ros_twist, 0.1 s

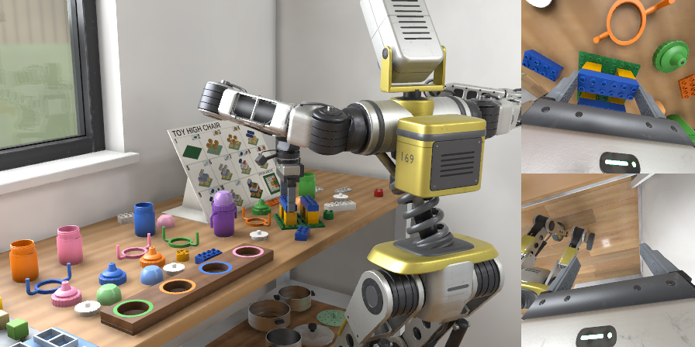R 307 -290 170, 0 0 -100, 51 -86 0, 107. L 390 150 62, 0 0 -100, 97 -26 0, 95. Base. Camera -1103 899 545, 89 -40 -23, -41 -91 0

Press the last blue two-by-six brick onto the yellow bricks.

right_twist: {linear: {x: 0.000, y: 0.000, z: 0.000}, angular: {x: 0.00, y: 0.00, z: 0.00}}
right_gripper: {position: 0.107}
left_twist: {linear: {x: 0.000, y: 0.000, z: -0.016}, angular: {x: 0.00, y: 0.00, z: 0.00}}
left_gripper: {position: 0.085}
cmd_vel: {linear: {x: 0.000, y: 0.000}, angular: {z: 0.00}}
